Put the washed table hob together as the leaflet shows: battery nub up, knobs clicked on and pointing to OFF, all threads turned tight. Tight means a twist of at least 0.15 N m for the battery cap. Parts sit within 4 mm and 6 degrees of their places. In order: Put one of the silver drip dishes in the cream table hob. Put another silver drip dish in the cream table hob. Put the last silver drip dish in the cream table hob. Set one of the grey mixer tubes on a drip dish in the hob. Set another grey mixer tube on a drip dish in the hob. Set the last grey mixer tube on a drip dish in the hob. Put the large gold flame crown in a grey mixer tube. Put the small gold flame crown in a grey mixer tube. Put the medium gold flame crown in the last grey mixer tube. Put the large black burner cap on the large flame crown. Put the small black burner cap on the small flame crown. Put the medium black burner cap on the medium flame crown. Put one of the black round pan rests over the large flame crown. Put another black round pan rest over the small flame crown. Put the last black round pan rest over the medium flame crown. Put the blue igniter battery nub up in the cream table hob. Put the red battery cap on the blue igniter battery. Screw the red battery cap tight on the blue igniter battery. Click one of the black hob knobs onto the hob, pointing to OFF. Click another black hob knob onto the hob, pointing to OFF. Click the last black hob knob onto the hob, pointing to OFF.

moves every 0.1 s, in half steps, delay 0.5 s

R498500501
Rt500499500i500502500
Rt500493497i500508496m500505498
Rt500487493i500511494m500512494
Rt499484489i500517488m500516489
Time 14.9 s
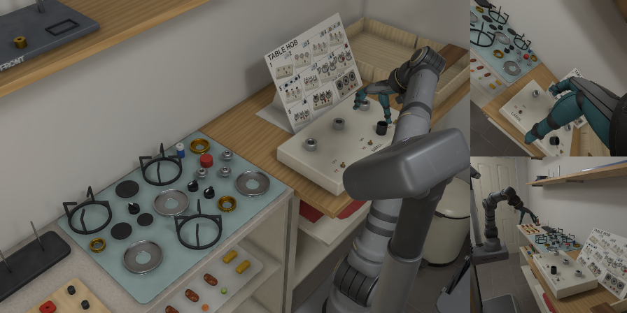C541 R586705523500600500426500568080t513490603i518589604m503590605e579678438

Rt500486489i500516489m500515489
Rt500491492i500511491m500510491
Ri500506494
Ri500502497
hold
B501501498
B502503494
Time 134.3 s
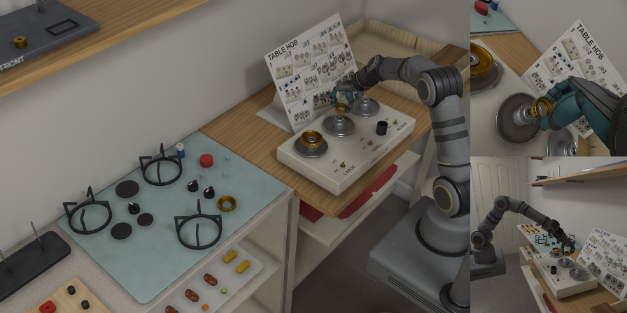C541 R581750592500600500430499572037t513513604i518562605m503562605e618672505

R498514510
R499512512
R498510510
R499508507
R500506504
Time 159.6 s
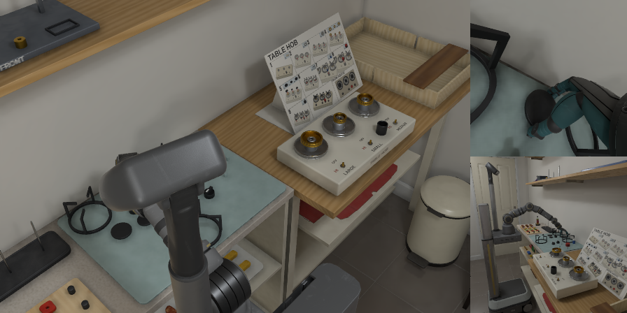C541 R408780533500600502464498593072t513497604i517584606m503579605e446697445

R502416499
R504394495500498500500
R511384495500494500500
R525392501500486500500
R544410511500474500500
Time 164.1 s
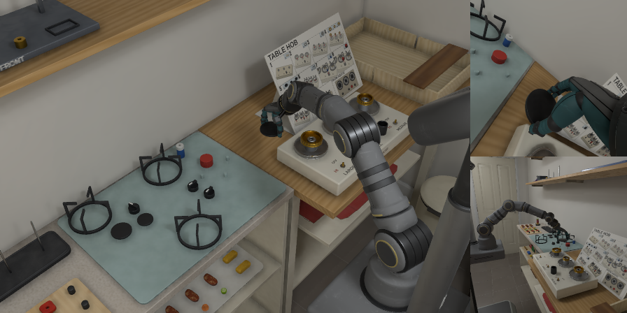C541 R526749566499600501443498582067t513501605i517582606m503580605e567682473

B491484500
R497500499t501513500i499495501 B494491500
hold
hold
hold
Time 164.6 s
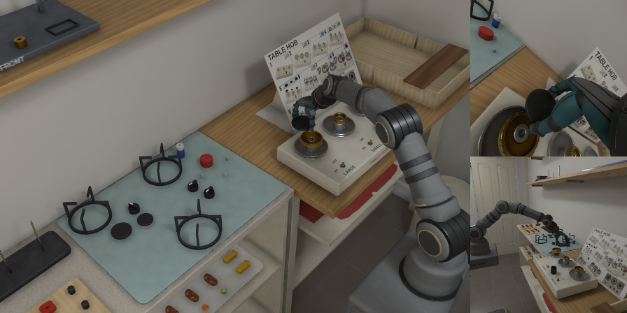C541 R550749572499600501443498582067t513501605i517582606m503580605e590682480

hold
hold
R500502478
R501506454501500502500
R501508441
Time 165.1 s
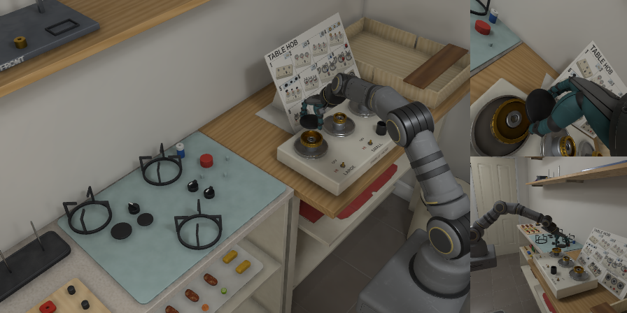C541 R554749573499600501443498582067t513501605i517582606m503580605e595681481

R501510441501502502500
R501514459
R501516475
R502516495
R500514504
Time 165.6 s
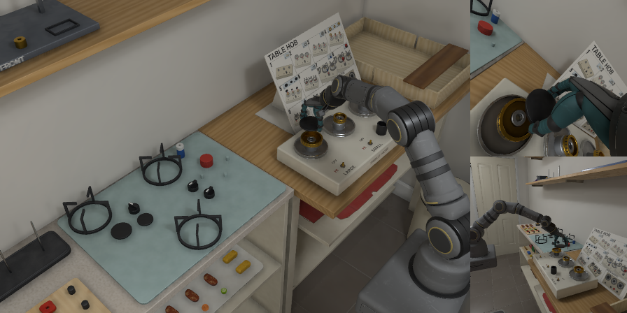C541 R554750569499600502443498582067t513501604i517582606m503580605e596677477

R501514511
R499512512
R501510511
R502508508
R500506504
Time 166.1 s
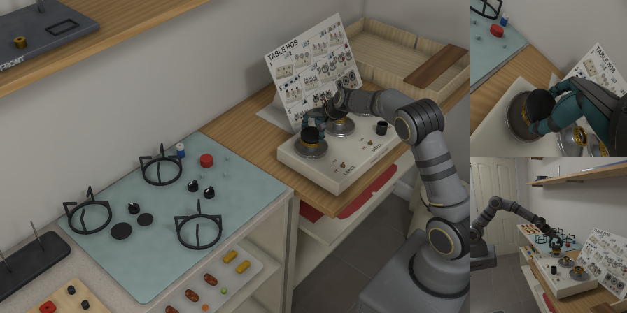C541 R555753562498600502444497583067t513501604i517582606m503580605e597675474

R500504500
hold
R500502500
R500502500t499512500i500494501
hold
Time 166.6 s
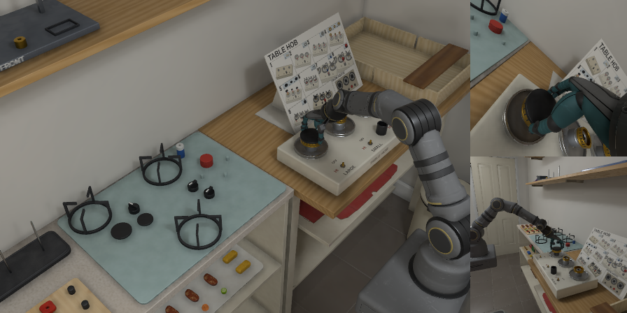C541 R555756564498600502444498583067t514501604i517582606m503580605e597677477

hold
Rt500506501i500497501m500496500
Rt501500500i499500500m500500501
R500500500t500499500i500501500m500501500
Rt500499500i500501500m500502500
Rt500498500i500502499
Rt500498500i500503499m500503500
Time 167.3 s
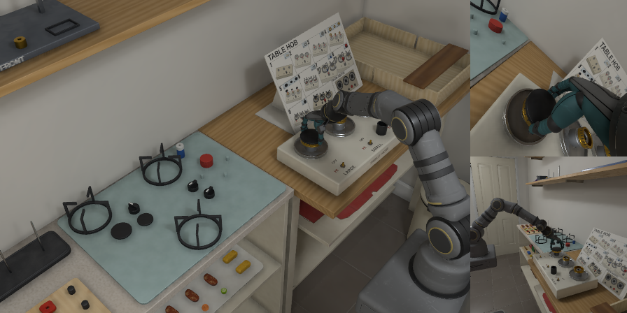C541 R554757564498600502444497583067t513501604i517582606m503580605e597677477

Rt500490499i500512495m500507500
Rt500492499i501514494
Ri501510495
Ri501503499
Ri500499501
Ri500497501
Rt499500500
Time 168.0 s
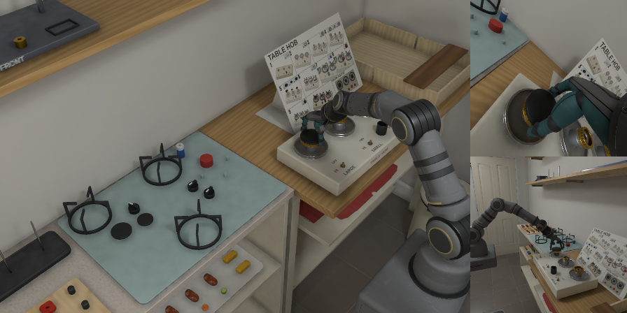C541 R554757564498600502444497583078t513495604i517586605m503585606e597677477

R500498500i500498501
R496486497498502501500
R489466492498506501500
R487458491500508500500
R490470494
R496488497
R500498500500500500500
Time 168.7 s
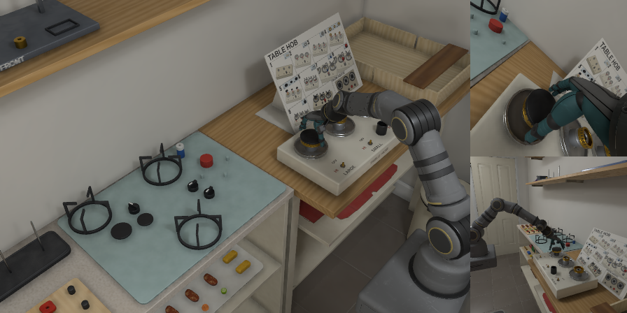C541 R554756564498600502444498583080t513490603i518590604m503589605e597676476

hold
hold
R469500478500514500500t500505501i500495501m500495500
R437500456499530498500t500510501i500489501m500489500
R412500437499540498500t500510501i500494501m500489500
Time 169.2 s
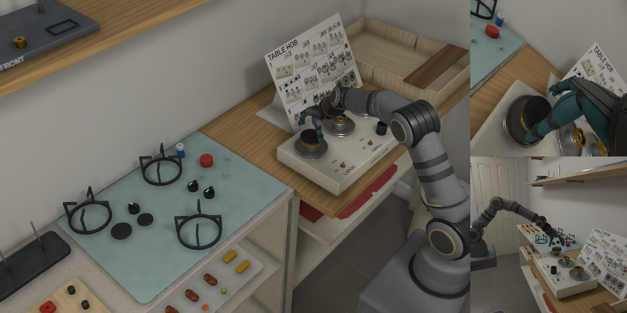C541 R553751562498600502447497585080t513490603i518589604m503589605e595675473

R406498435499544498500t500505500i500496500m500496500
R407498437500544500500t500501500i500499500
R407496437502544499500t500505501i500495500m500499500
R408498435502544499500t500502500i500498500m500498500
R411498435502544499500t500504500m500499500
R422500443500538500500t500508500i500497501m500497500
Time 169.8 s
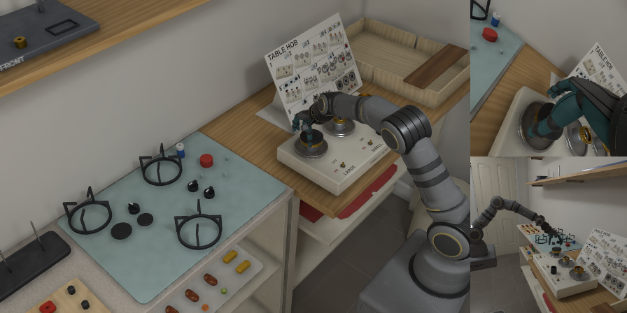C541 R544751556499600501460498591069t513498605i518580606m503580605e587675466

R438500458500530500500t500500499i500499500m500499500
R462500474499520498500t500497500i500501500
Ri500502499
Rt500497500
hold
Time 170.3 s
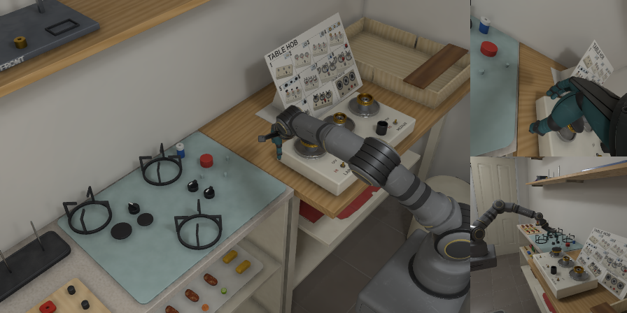C541 R523751542500600502492498600062t513503605i517577606m503578605e568685451

hold
R501500502
hold
R502500504
hold
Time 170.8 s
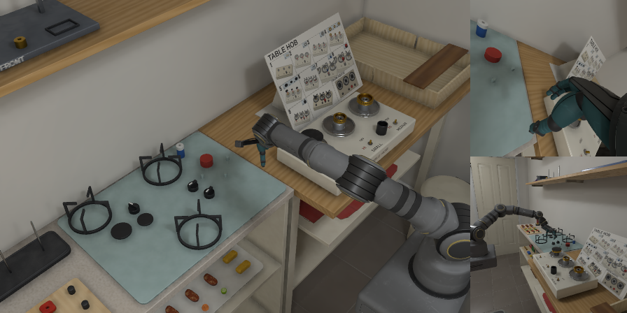C541 R515751536501600502507498600063t513502605i518577605m503577605e563691448

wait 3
B502505500
B506513500
B510522500
B514531500
B518540500
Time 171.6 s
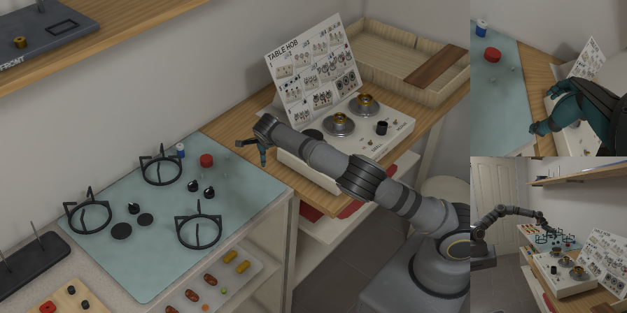C541 R515751536501600502507498600063t513502605i518577605m503577605e563691448

B522548500
B525553500
B526558500
B527561500
B528563500
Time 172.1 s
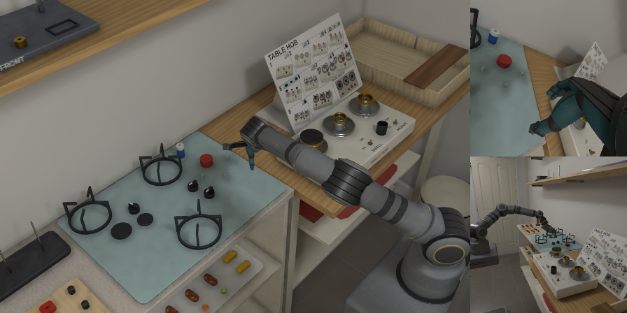C541 R504751532500600502507498600063t513502605i518577605m503577605e554691444

B529563500
B529562500
B527559500
B525555500
B522549500
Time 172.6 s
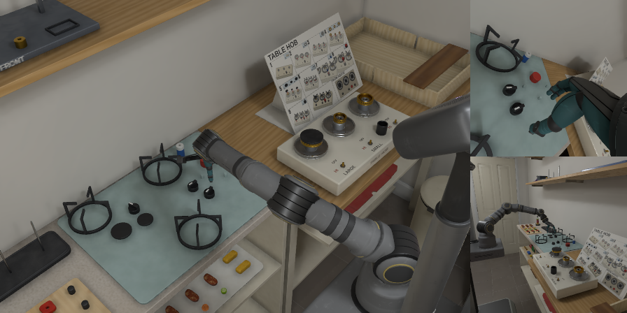C541 R470751518501600502507498600063t513502605i518577605m503577605e518691430

B519543500
B516535500
B512526500
B508517501
hold
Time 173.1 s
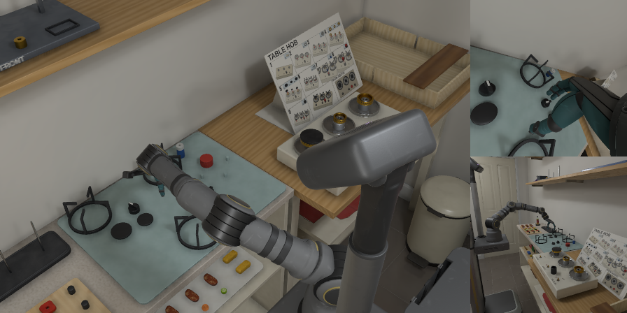C541 R441751507501600502507498600063t513502605i518577605m503577605e492691420

hold
hold
hold
hold
R504528503
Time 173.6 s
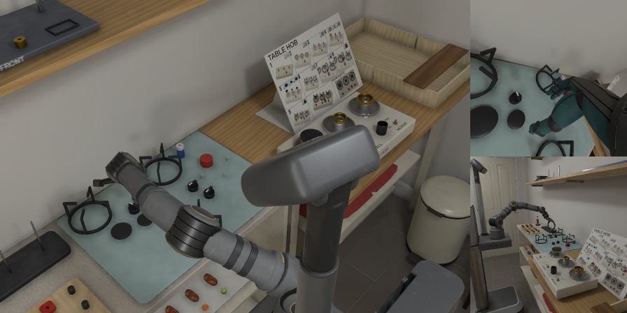C541 R426751501501600502507498600063t513502605i518577605m503577605e475691413

R505560504
R505592504
R504606503
R503606501
R503596501
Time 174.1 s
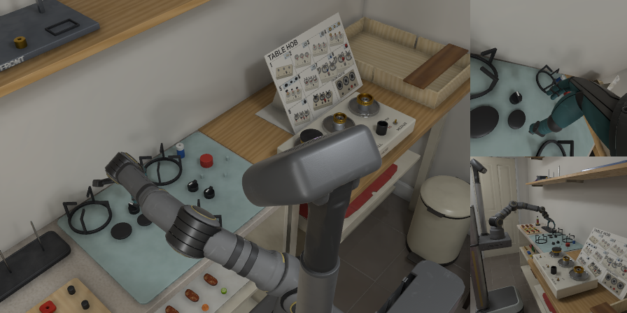C541 R426752501501600502507498600063t513502605i518577605m503577605e475692413

R503574501
R503554501
R503530501
hold
hold
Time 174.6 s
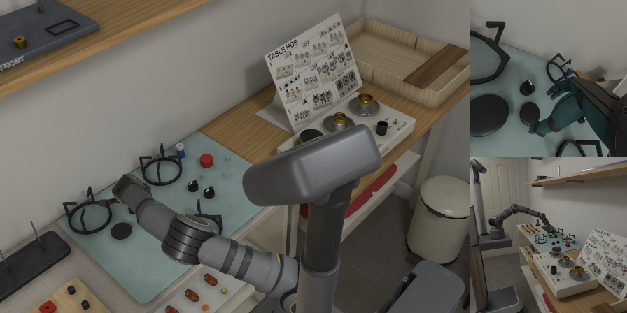C541 R427774501501600502507498600063t513502605i517577605m503577605e471701414

Rt500503500i500497500m500497500
Rt500505500i500494500m500495500
hold
Rt500506500i500494500m500495500
Rt500506500i500495500m500495500
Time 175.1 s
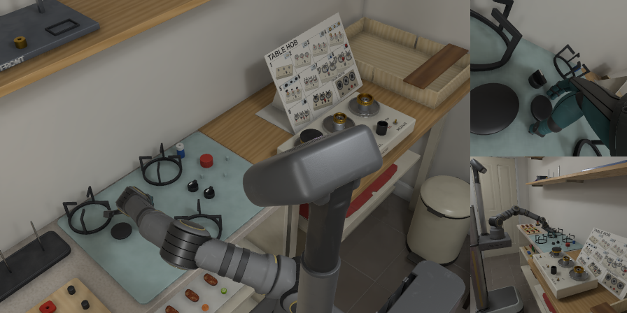C541 R427780501500600502507498600063t513501604i517577605m503577605e470704415

Rt500506500i500495500m500495500
Rt500506500i500495500m500495500
Rt500506500i500495500m500495500
Rt500506500i500495500m500495500
Rt500506500i500495500m500495500
Rt500501500i500501500m500495500
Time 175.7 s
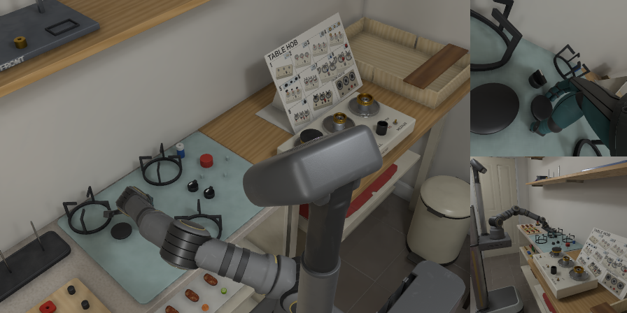C541 R427780501500600502507498600051t513505604i517568605m503570605e470704415

R500504500i500501500m500495500
Rm500495500
Rt501505501i500497500m500499500
Rt501510500i500494499m500499499
Rt501515499i500492499m500497499
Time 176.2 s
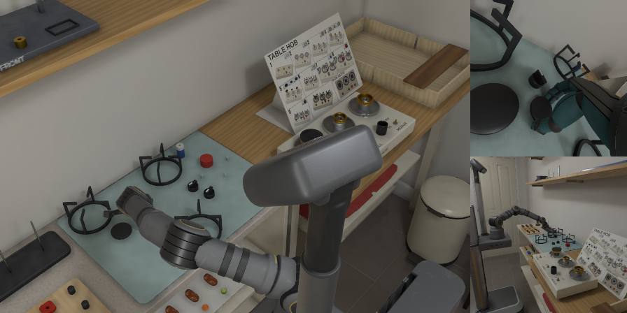C541 R427780501500600502507498600044t512507604i517564605m503564605e470704415

R501502502i500492499
R501488502t501515499m500496499
R501470502i500492499m500495499
R500438500
R501412502i499491498
R504396503500496500500t501510499i499493499m500496499
R509390504500492500500
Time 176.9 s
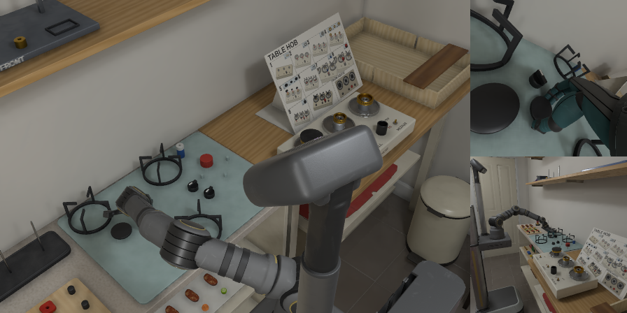C541 R427780501500600501507499600042t512508604i518563605m503562605e470704415

R528398511500480500500t501512499i500492499
R550414519500472500500t501514499m501496499
R573440528500466500500i500491499
R582464532500464500500i500491498
R575480529499468498500m500495499
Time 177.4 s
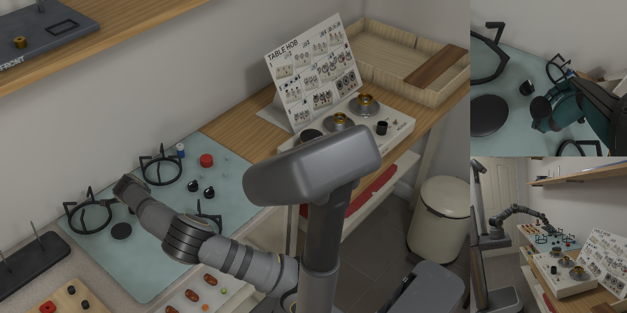C541 R427764501500600502505498600041t512508605i517563605m503562605e473694413

R562488525499476498500
R537494515500486500500
R517498507
hold
hold
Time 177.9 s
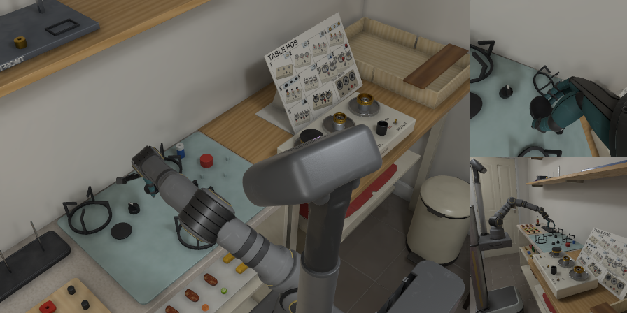C541 R440749506500600502483498598041t513508605i518563605m504562605e486678416

hold
R501498502 B499497500
B498491500
B496483500
B494477500
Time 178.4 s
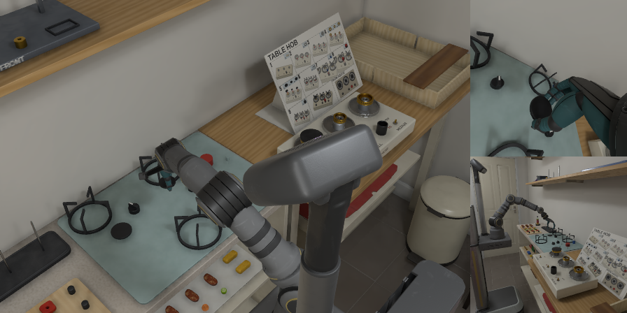C541 R446749508500600502474498597041t513508605i518563605m503561605e490675418

B493470500
B491464500
B490458500
B488453500
B487448500
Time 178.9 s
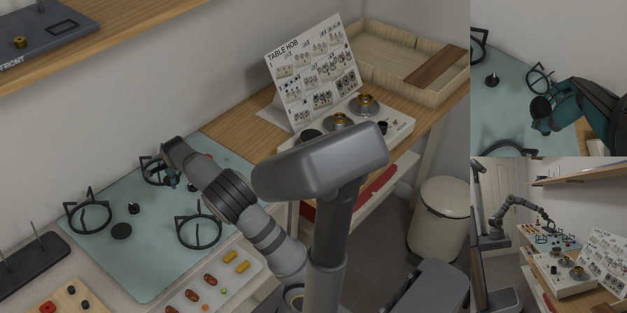C541 R450749511500600502475498597041t513508605i518563605m503561605e494675420

B486443500
B485439500
B484435500
B484432500
B484430500
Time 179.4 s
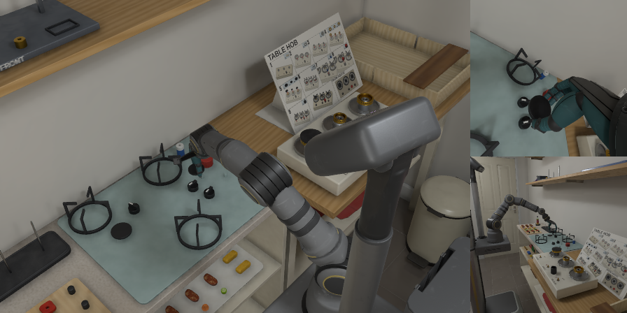C541 R469749523500600502475498597040t512509605i518563605m503560605e511675431

B483429500
B482429500
B482429500
B483429500
B483429500
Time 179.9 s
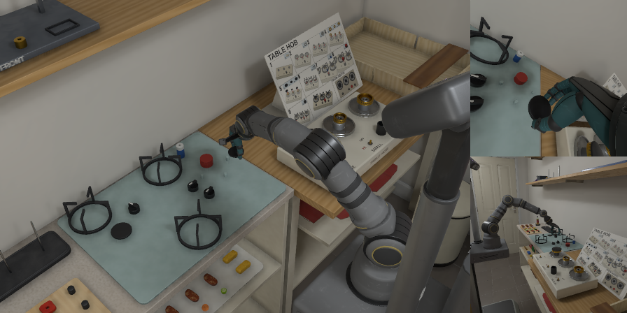C541 R499748542500600502475498597040t512509605i518563605m503560605e540675450

B483431500
B484434500
B485438500
B486441500
B486445501
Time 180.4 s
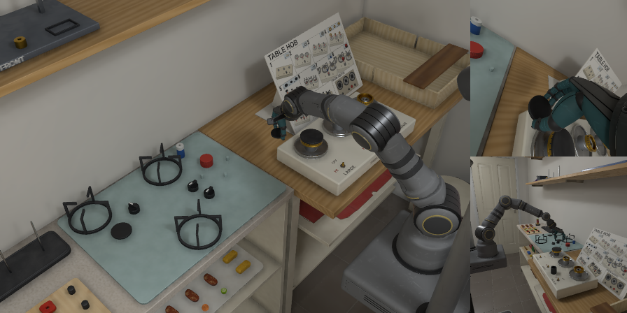C541 R532748563500600502475498597040t512509605i518563605m503560605e572675471

B487450501
B489456500
B491461500
B492467500
B494474500
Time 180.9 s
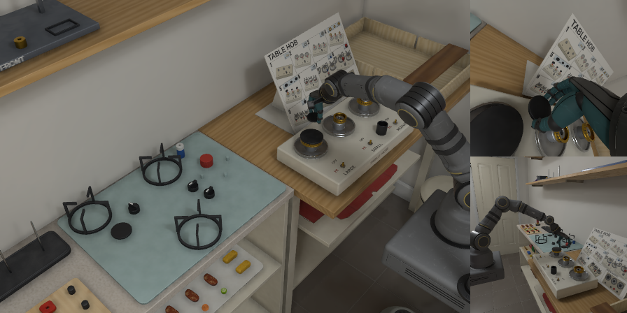C541 R563748583500600502474498597040t512509605i518563605m503560605e607675493

B495481500
B497487500
hold
hold
hold
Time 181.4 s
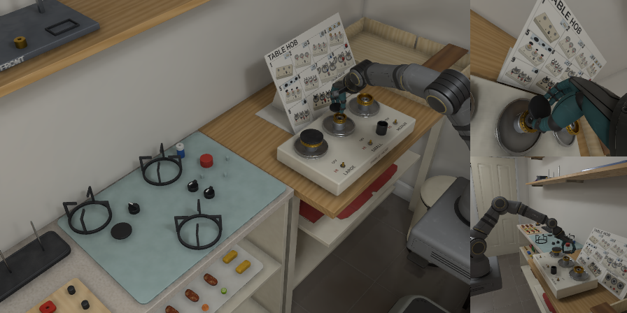C541 R580748594500600502474498597040t512509605i518563605m503560605e624675504

hold
hold
hold
Ri498491498m501498499
hold
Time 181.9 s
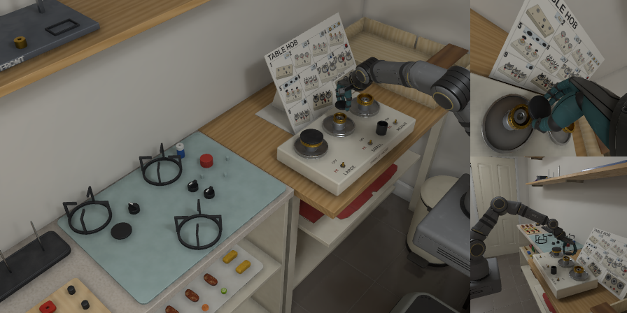C541 R583748596500600502474498597040t512509605i518563605m503560605e627675506

hold
R495506482499502503500
R491514464498502505500
R490522463
R494524476499502503500
R499522494
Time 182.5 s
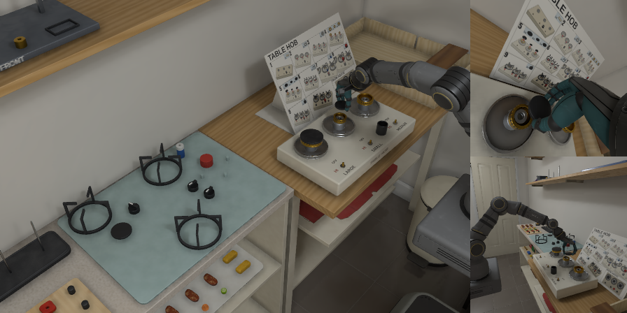C541 R583748596500600502474498597040t513509605i517563605m504561605e627675506

R502518504
R503514510
R503510510
R503510510
R504508507
